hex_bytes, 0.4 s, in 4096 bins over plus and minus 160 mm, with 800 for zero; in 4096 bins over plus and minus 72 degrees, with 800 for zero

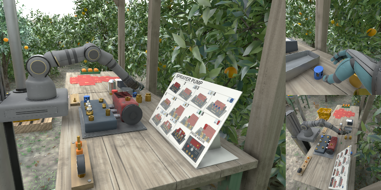R -35 347 1381, -20 73 65, 83 -23 51, 48, tips 13 9 105, 21 70 106, 5 69 105. Base. Camera 412, 1 27 96, 100 -3 0

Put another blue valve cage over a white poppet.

7FC8057FA7F6802802670800800800800800800800800800800800800
